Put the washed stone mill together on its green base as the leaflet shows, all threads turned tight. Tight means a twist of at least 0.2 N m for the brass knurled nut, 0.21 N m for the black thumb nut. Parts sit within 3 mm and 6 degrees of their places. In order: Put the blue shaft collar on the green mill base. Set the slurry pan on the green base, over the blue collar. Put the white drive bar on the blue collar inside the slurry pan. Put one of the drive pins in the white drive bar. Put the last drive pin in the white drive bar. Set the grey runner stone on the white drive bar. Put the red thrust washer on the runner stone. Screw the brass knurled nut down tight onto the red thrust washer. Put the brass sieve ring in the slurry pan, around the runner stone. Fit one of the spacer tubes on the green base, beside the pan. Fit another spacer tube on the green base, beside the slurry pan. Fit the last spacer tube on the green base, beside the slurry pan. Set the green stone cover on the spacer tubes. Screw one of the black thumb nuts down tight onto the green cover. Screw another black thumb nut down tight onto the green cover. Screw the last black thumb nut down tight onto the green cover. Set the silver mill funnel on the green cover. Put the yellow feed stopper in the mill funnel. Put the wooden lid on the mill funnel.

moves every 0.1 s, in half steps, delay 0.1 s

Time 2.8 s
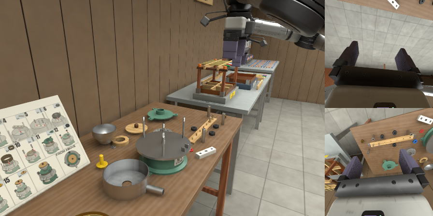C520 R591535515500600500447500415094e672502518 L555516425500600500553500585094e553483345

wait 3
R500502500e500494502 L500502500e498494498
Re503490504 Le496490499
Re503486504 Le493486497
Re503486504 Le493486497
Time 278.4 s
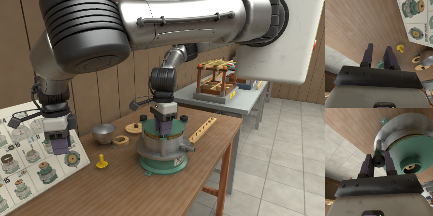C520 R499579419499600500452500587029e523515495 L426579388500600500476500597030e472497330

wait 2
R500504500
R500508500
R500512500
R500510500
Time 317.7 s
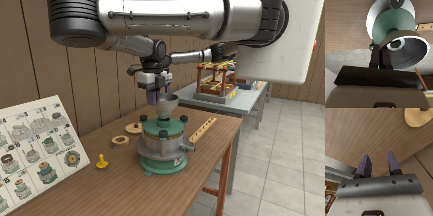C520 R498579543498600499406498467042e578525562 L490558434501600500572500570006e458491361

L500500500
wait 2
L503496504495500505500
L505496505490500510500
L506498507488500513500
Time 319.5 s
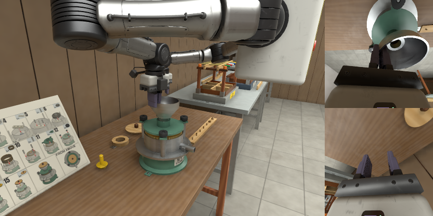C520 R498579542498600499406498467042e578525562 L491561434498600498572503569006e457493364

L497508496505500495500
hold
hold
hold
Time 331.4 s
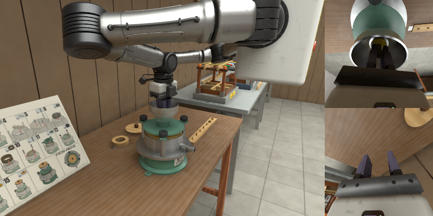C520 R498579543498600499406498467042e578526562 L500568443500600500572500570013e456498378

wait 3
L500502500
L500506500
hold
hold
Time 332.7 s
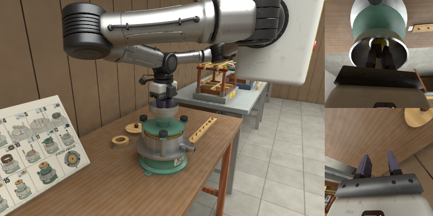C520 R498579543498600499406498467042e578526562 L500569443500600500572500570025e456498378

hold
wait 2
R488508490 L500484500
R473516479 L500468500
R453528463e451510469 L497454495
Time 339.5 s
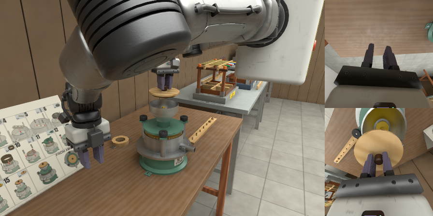C520 R501550448497600499412497452021e532515523 L452579372500600500572500570026e490494311

R499516465
R499514486
R499508494
R500504498
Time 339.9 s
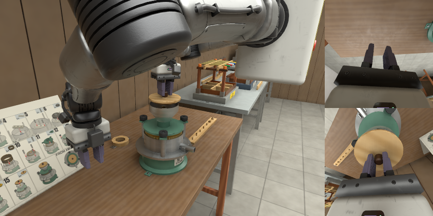C520 R500553443497600499412497452021e530517519 L452579372500600500572500570026e490494311

R500504500
hold
hold
hold
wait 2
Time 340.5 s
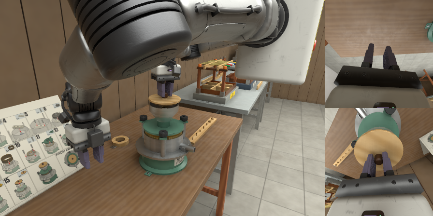C520 R501553443497600499412497452021e530517519 L452579372500600500572500570026e490494310

R498498502
hold
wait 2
R498502500500498498500
R494506501
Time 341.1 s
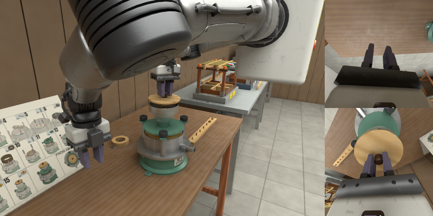C520 R500553443497600499413497451021e531517519 L452579372500600500572500570026e490494310

R496510499
R498512498
R500510500
R500510500
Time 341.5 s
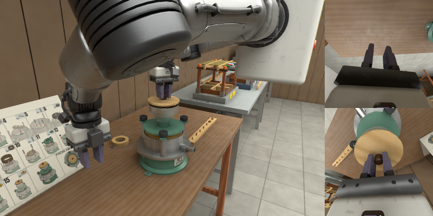C520 R499555443498600499413498451021e531518519 L452579372500600500572500570026e490494310

hold
hold
hold
R500502500
R502506500
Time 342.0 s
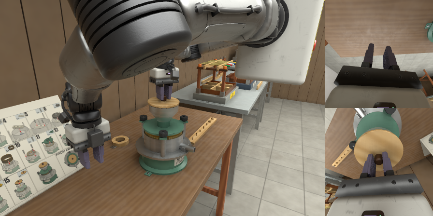C520 R499556443498600499413497451021e531519519 L452579372500600500572500570026e490494310

hold
hold
hold
R500502500500500500514
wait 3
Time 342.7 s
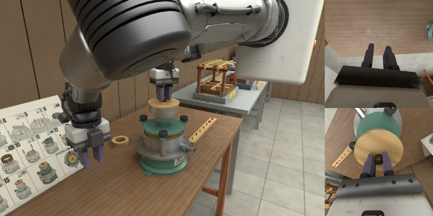C520 R500557443498600499413498451021e531519519 L452579372500600500572500570026e490494310

hold
hold
hold
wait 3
R500484500
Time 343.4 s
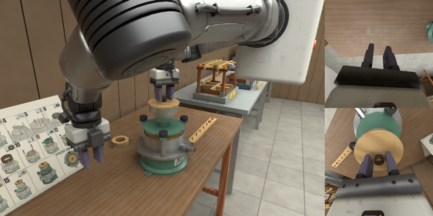C520 R500557443498600499413498451035e531519519 L452579372500600500572500570026e490494310

R500470500
R501464506
R507466513
R520470537
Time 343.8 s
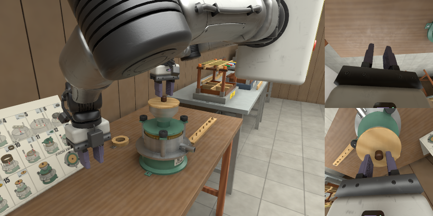C520 R500551444498600499413498451035e531516520 L452579372500600500572500570026e490494310

R531478559e523468563
R541486579e535456583
R545490589e548470586
R547494590e560490584
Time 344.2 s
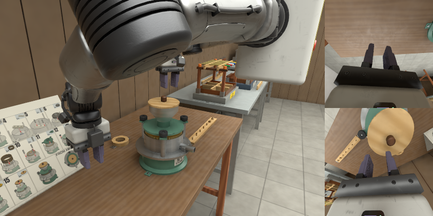C520 R507547457498600499413497451035e538510536 L452579372500600500572500570026e490494310

R547498590
R547504590
R547506590
R547508590
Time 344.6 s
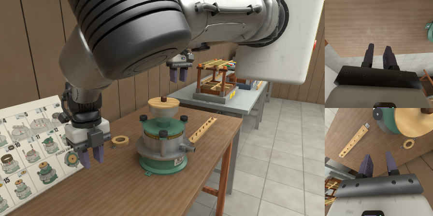C520 R517547477498600499413497451035e554510553 L452579372500600500572500570026e490494311

R545510589
R542516583502500500500
R537520572
R527522552
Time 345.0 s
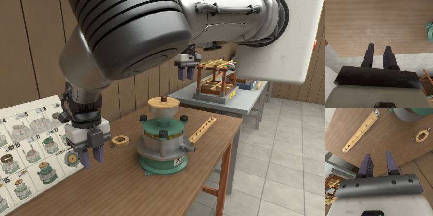C520 R527549495498600499413498451035e574510565 L452579372500600500572500570026e490494310

R514520530
R505514513
hold
hold
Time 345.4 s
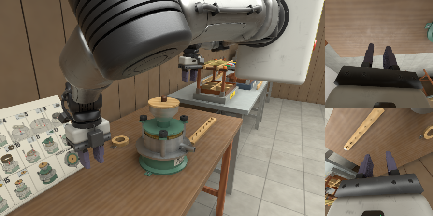C520 R530553501498600499413498451035e579511567 L452579372500600500572500570026e490494311

hold
hold
hold
hold
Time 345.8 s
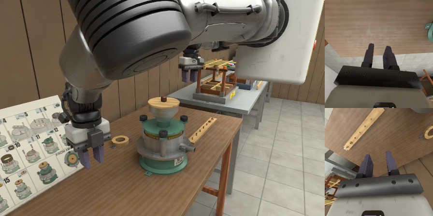C520 R530553501498600499413498451035e579511567 L452579372500600500572500570026e490494311

hold
hold
hold
hold
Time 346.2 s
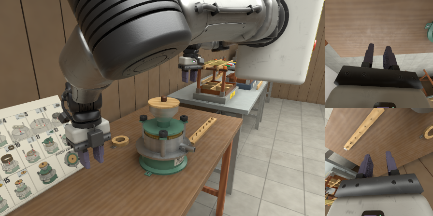C520 R530553501498600499413498451035e579511567 L452579372500600500572500570026e490494311

done
